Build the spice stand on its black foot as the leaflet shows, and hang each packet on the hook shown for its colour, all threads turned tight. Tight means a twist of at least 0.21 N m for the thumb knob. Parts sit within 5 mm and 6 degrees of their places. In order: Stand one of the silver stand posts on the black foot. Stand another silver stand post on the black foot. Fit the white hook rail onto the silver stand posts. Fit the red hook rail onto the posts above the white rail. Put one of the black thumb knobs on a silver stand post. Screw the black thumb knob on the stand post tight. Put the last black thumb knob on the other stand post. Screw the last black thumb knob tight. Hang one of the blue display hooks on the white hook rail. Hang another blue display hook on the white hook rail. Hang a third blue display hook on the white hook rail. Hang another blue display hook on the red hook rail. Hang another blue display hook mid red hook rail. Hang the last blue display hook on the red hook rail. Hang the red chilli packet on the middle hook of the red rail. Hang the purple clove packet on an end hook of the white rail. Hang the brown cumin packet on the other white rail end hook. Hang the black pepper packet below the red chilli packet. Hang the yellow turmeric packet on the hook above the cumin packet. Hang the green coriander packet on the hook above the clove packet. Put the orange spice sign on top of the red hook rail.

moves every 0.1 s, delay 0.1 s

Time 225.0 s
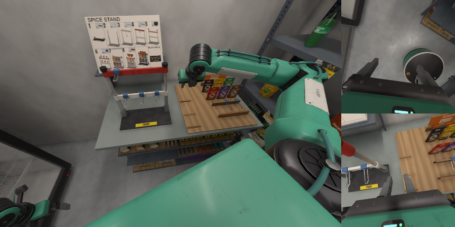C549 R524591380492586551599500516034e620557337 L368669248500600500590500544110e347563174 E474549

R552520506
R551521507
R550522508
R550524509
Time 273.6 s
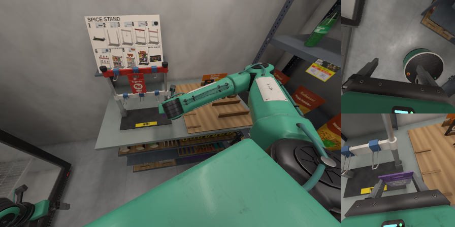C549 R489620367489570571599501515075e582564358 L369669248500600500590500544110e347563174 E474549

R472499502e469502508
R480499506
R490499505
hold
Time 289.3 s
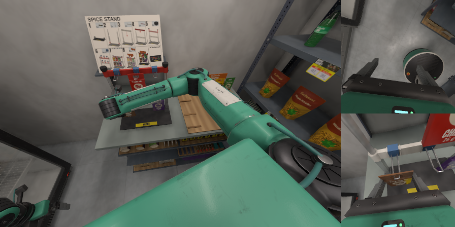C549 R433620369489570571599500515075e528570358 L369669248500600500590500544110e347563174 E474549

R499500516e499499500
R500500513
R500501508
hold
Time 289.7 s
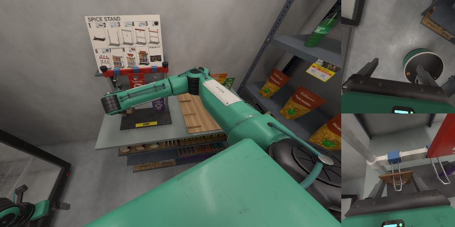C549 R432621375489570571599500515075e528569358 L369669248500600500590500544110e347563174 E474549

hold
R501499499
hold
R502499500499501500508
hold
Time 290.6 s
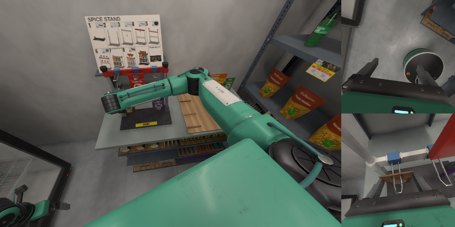C549 R432621375490571570599500515083e528570358 L369669248500600500590500544110e347563174 E474549

R504489487
R508487476
R513490468e502497501
R525495467e511499503
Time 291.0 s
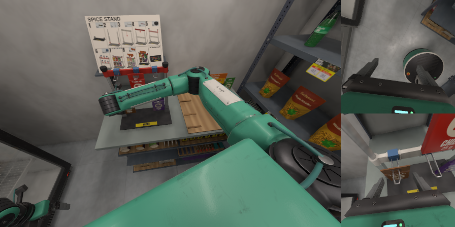C549 R435617366489571570599500515083e529568358 L369669248500600500590500544110e347563174 E474549

R538500473e522501505
R550506486500500500500e537503507
R556509499e548502507
R558510506e554502505
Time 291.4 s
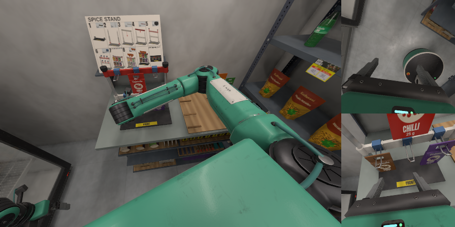C549 R453619360489570570599500515083e543569361 L369669249500600500590500544110e347563174 E474549

R557510507e555502502
R556510506e557502499
R556509506e556501495
R557509508e560497492
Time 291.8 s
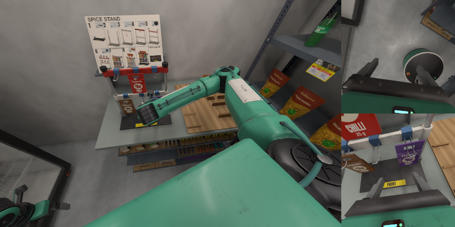C549 R476623363489570570599500515083e566569361 L369669248500600500590500544110e347563174 E474549

R557509510e561498487
R556507513e560494483
R554506517
R552505521
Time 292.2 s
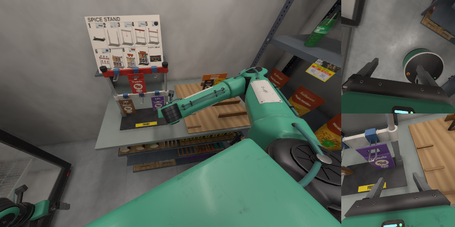C549 R498627369489570570599500515083e592567354 L369669248500600500590500544110e347563174 E474549

R551503524
R549501528e552488470
R547500532
R544498536
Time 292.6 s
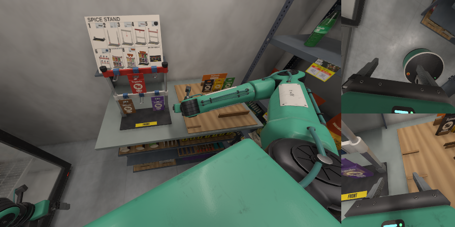C549 R518628381489570570599500515083e614563342 L368669249500600500590500544110e347563174 E474549

R542497538
R540496539
R539495540
R539495541
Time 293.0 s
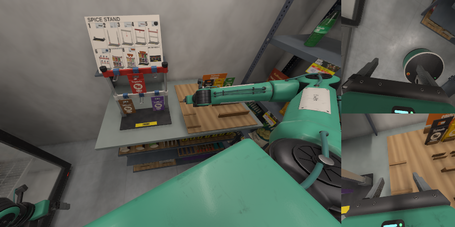C549 R533627395490571570599499515083e624562333 L368669249500600500590500544110e347563174 E474549

R539495541e514492486
R540495540
R539495540500500500500
R539496540
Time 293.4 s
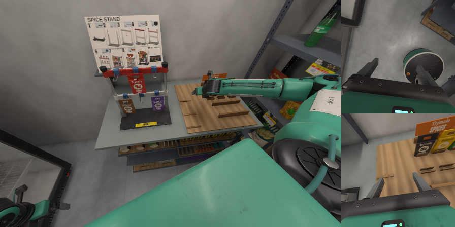C549 R552625415490571570599499515083e631559325 L368669249500600500590500544110e347563174 E474549

R539495541
R540495540
R539495540
R536499538
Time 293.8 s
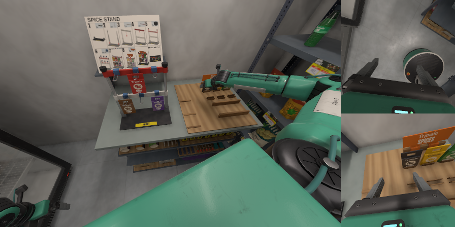C549 R566624430490571570599499515083e632559324 L368669249500600500590500544110e347563174 E474549

R530505535e491499512
R519512526e489499513
R507513516
R502510505
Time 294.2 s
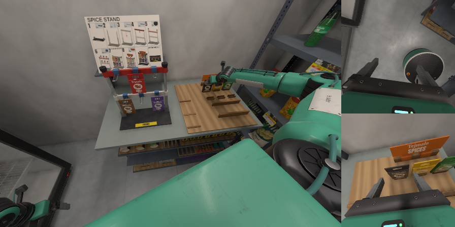C549 R577628444490571570599499515083e628559329 L368669248500600499590500544110e347563174 E474549

R500503500
hold
hold
hold
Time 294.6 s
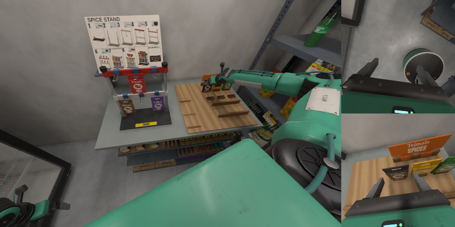C549 R577629444490571570599499515083e627559329 L368669248500600499590500544110e347563174 E474549

hold
R499499499
hold
R499499498
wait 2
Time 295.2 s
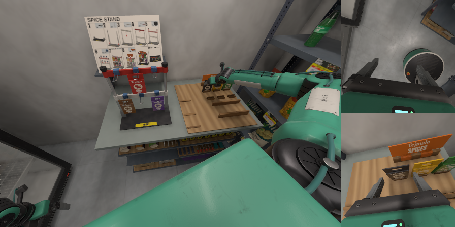C549 R576629444490571570599499515083e627559329 L368669248500600499590500544110e347563174 E474549

hold
R499504505501500500500
R497508512502500500500
R496511514
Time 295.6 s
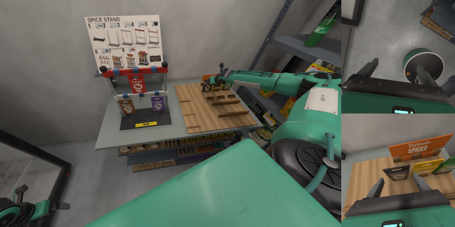C549 R576631447490570571599499515083e625560332 L368669249500600500590500544110e347563174 E474549

R497510512
R499509510
R500508508
R500505505
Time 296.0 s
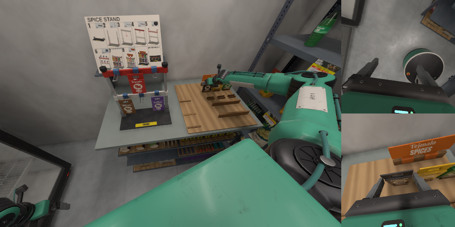C549 R575635451490570571599499515083e622561334 L368669248500600499590500544110e347563174 E474549

hold
hold
R500498498501500501497
hold
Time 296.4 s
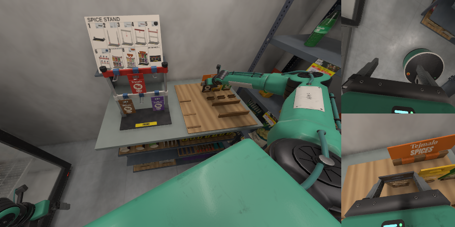C549 R575636452490570571599499515081e621562336 L368669248500600500590500544110e347563174 E474549

R500499499500500500497
hold
R500499499500500500497
hold
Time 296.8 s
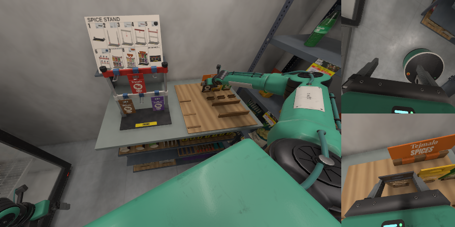C549 R575636452489570571599499515075e621562336 L368669248500600499590500544110e347563174 E474549

R501499499500500500497
hold
R500499499500500500497
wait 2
R500491499
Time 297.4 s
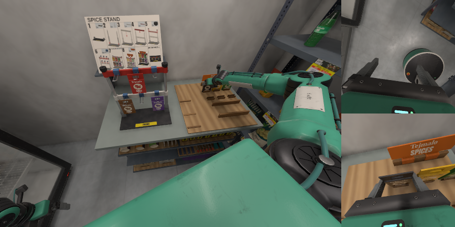C549 R575636452490570571599499515075e621562336 L368669248500600499590500544110e347563174 E474549

R500482498
R501474496
R500470490
R495468480
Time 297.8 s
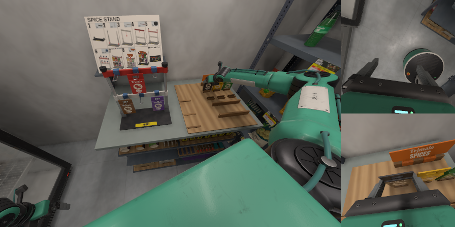C549 R575627450490570571599499515075e624560333 L368669248500600499590500544110e347563174 E474549

R488470470
R478483463
R469496459e508498492
R464505457e504498496
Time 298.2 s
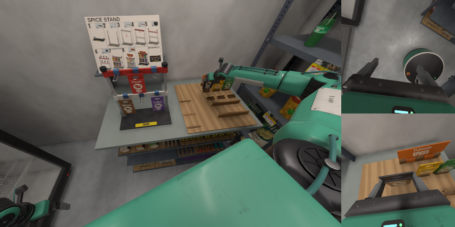C549 R567620437490569571599499515075e630558327 L368669249500600500590500544110e346563174 E474549

R463506457
R464506457499500500500
R464505457
R464505457
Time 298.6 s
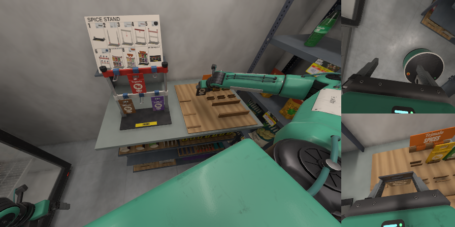C549 R551622419490570571599499515075e630559326 L368669249500600499590500544110e347563174 E474549

R464505457
R464505458
R464505458e487502515
R464505458e481502519
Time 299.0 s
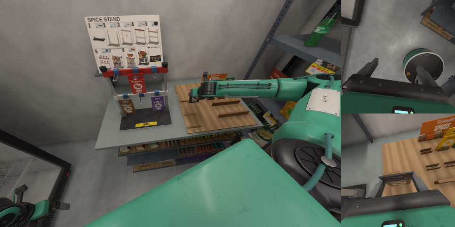C549 R536625401489570571599500515075e626560331 L368669249500600500590500544110e347563174 E474549

R464505458e478505521
R465506458e476507522
R465505458e471509524
R463503460e465509527
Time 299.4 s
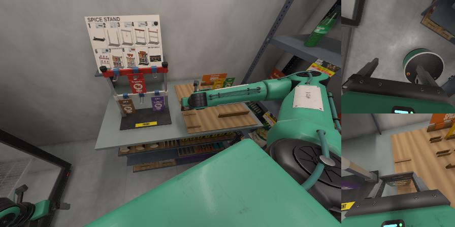C549 R521627384489570571599500515075e617563340 L368669249500600500590500544110e347563174 E474549

R460502462e458511529
R457500467e452510530
R454498471499500500500e445508530
R451495477
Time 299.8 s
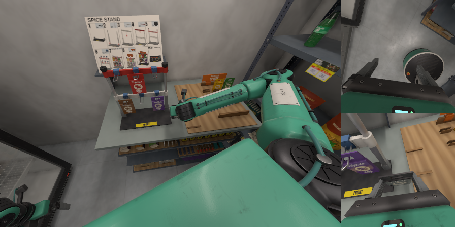C549 R506628371489570571599500515075e603566349 L368669249500600500590500544110e347563174 E474549

R449491481
R449489486e439503519
R448488489e440501515
R448488492e442499511
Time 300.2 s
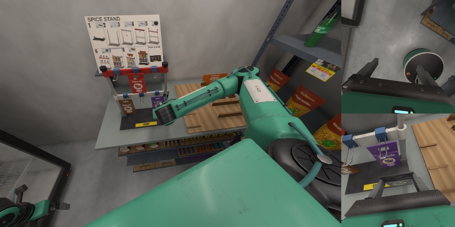C549 R481623364489570570599500515075e572568360 L369669248500600500590500544110e347563174 E474549

R449489493e445500507
R456490498e454501503
R463493503e464500501
R474497507
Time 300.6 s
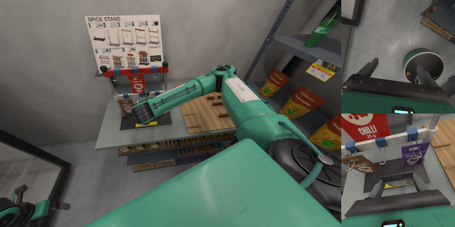C549 R464620362490570570599500515075e556569362 L369669248500600500590500544110e347563174 E474549

R482498508
R491498505
hold
hold
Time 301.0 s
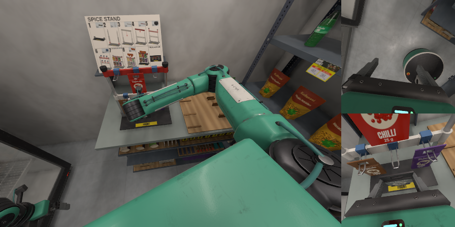C549 R457619365489570570599500515075e548568362 L369669248500600500590500544110e347563174 E474549

hold
hold
R502500500
R503500500
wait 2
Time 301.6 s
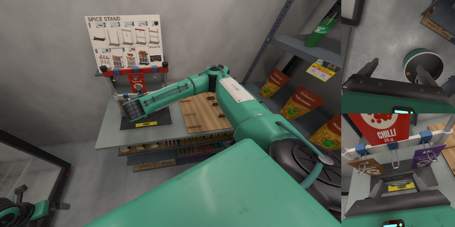C549 R457620365489570570599500515075e549568362 L369669248500600500590500544110e347563174 E474549

hold
R501499506
R500498512
R500498515
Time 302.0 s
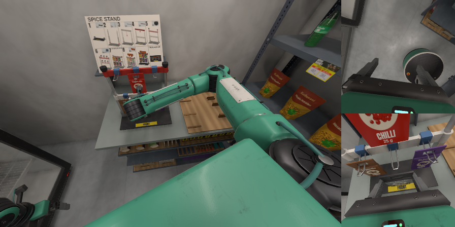C549 R457619367489570570599500515075e550568362 L369669248500600500590500544110e347563174 E474549

R499500514
R499501514e500497500
R499502514
R499501516
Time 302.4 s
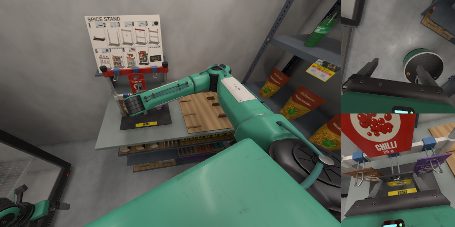C549 R456620373489570570599500515075e551568362 L369669248500600500590500544110e347563174 E474549

R499500516
R499500513
R500501508
R501501503
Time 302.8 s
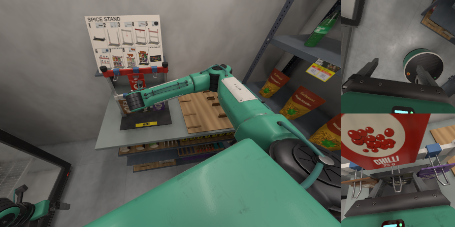C549 R455621379489570570599500515075e551568362 L369669248500600500590500544110e347563174 E474549

hold
hold
R501499499500500500508
hold
hold
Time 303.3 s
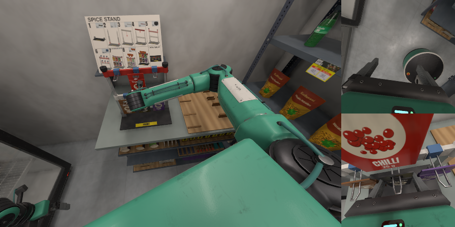C549 R455621379489570570599500515083e551568362 L369669248500600500590500544110e347563174 E474549

hold
R502498499
R503494493
R504488486
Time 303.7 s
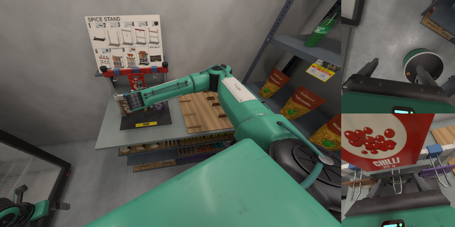C549 R455621379489570570599500515083e551568362 L369669248500600500590500544110e347563174 E474549

R508487474e500493501
R515490466e503494501
R529497469
R543502480
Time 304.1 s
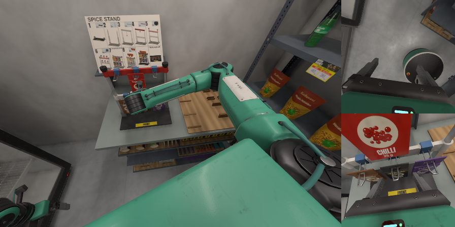C549 R459616368489570570599501515083e554566362 L369669248500600500590500544110e347563174 E474549

R554507496
R557509508e558499493
R557510514e561496489
R556509515e561497484
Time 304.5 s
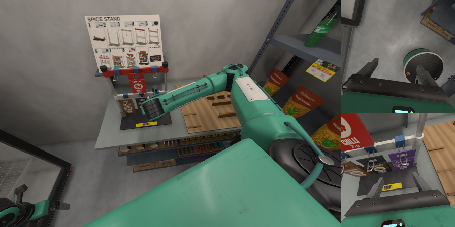C549 R480620367489570570599501515083e577566359 L369669248500600500590500544110e347563174 E474549

R557509514e563499479
R557509514e562496475
R557509515e559494471
R556508517
